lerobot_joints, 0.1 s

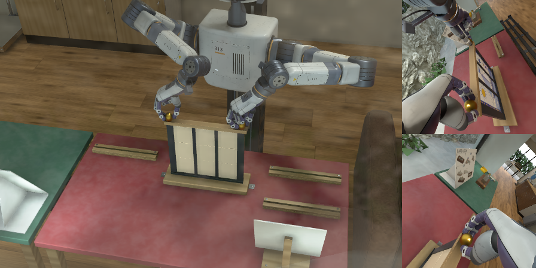R joints 131 11 -117 92 107 -103 138, 519 -93 297, 0 0 -100, 29 -96 0, 20, tips 14 28 124, 24 63 126, 6 62 125, -10 43 56, -22 42 51. L joints 117 58 -97 112 114 -64 -7, 479 163 298, 0 1 -100, -48 88 1, 19, tips 16 -29 124, 24 -62 125, 6 -66 124, -10 -43 55, -22 -42 50. Torso joints 643. Base. Camera 1814 577 1419, -71 -30 -64, -36 93 -4
{"right_j1.pos": 131.3, "right_j2.pos": 11.5, "right_j3.pos": -117.4, "right_j4.pos": 92.1, "right_j5.pos": 106.7, "right_j6.pos": -103.3, "right_j7.pos": 138.4, "right_grip.pos": 20, "right_thumb_x.pos": 13.5, "right_thumb_y.pos": 28.1, "right_thumb_z.pos": 124.2, "right_index_x.pos": 24.2, "right_index_y.pos": 63.1, "right_index_z.pos": 126.2, "right_middle_x.pos": 5.9, "right_middle_y.pos": 62.4, "right_middle_z.pos": 125.4, "right_ring_x.pos": -10.5, "right_ring_y.pos": 42.7, "right_ring_z.pos": 56.2, "right_little_x.pos": -21.9, "right_little_y.pos": 41.8, "right_little_z.pos": 51.3, "left_j1.pos": 117.2, "left_j2.pos": 58.0, "left_j3.pos": -96.7, "left_j4.pos": 111.7, "left_j5.pos": 113.8, "left_j6.pos": -63.8, "left_j7.pos": -7.2, "left_grip.pos": 20, "left_thumb_x.pos": 16.3, "left_thumb_y.pos": -29.5, "left_thumb_z.pos": 124.0, "left_index_x.pos": 24.1, "left_index_y.pos": -62.1, "left_index_z.pos": 124.8, "left_middle_x.pos": 6.2, "left_middle_y.pos": -65.6, "left_middle_z.pos": 124.2, "left_ring_x.pos": -9.8, "left_ring_y.pos": -43.4, "left_ring_z.pos": 55.4, "left_little_x.pos": -22.2, "left_little_y.pos": -42.0, "left_little_z.pos": 50.4, "t1.pos": 643.4, "forward.pos": 0.0, "left.pos": 0.0, "turn_left.pos": 0.0}

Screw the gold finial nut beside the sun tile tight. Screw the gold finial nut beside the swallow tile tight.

{"right_j1.pos": 129.0, "right_j2.pos": 6.1, "right_j3.pos": -121.3, "right_j4.pos": 79.5, "right_j5.pos": 119.2, "right_j6.pos": -110.8, "right_j7.pos": 155.3, "right_grip.pos": 5, "right_thumb_x.pos": 17.0, "right_thumb_y.pos": 40.6, "right_thumb_z.pos": 121.2, "right_index_x.pos": 22.8, "right_index_y.pos": 56.2, "right_index_z.pos": 124.4, "right_middle_x.pos": 5.7, "right_middle_y.pos": 58.2, "right_middle_z.pos": 123.5, "right_ring_x.pos": -10.7, "right_ring_y.pos": 43.0, "right_ring_z.pos": 55.8, "right_little_x.pos": -21.1, "right_little_y.pos": 41.0, "right_little_z.pos": 52.1, "left_j1.pos": 109.6, "left_j2.pos": 53.7, "left_j3.pos": -90.6, "left_j4.pos": 100.7, "left_j5.pos": 127.8, "left_j6.pos": -73.7, "left_j7.pos": -39.9, "left_grip.pos": 5, "left_thumb_x.pos": 13.0, "left_thumb_y.pos": -39.9, "left_thumb_z.pos": 121.1, "left_index_x.pos": 22.9, "left_index_y.pos": -58.8, "left_index_z.pos": 123.8, "left_middle_x.pos": 6.2, "left_middle_y.pos": -62.9, "left_middle_z.pos": 123.1, "left_ring_x.pos": -9.9, "left_ring_y.pos": -42.8, "left_ring_z.pos": 55.5, "left_little_x.pos": -21.6, "left_little_y.pos": -41.1, "left_little_z.pos": 50.9, "t1.pos": 643.9, "forward.pos": 0.0, "left.pos": -0.1, "turn_left.pos": 0.0}
